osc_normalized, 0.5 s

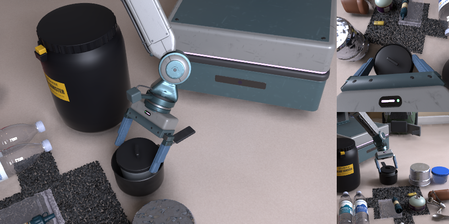R 557 -187 97, 55 -28 -78, -45 -89 0, 110. Camera 1109 100 833, -67 -24 -70, -30 95 -5

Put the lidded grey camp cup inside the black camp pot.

[-0.163, 0.083, 0.462, 0.009, 0.034, 0.002, -1.00]
